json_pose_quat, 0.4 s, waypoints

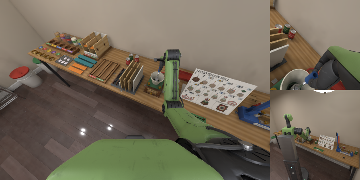R 641 -200 292, 0 0 -100, 99 -14 0, 5, tips 16 33 124, 16 62 125, 7 45 63, -10 43 56. Base. Head 0 58. Camera 119 0 803, 53 0 -85, 0 -100 0
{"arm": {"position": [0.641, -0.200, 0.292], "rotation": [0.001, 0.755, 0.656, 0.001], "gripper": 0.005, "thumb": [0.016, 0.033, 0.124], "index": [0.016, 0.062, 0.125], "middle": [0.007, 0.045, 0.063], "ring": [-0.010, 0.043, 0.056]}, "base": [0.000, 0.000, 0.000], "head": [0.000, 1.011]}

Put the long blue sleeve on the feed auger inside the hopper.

{"arm": {"position": [0.641, -0.201, 0.274], "rotation": [0.000, 0.754, 0.656, 0.001], "gripper": 0.000, "thumb": [0.017, 0.043, 0.122], "index": [0.017, 0.051, 0.122], "ring": [-0.010, 0.044, 0.056]}}
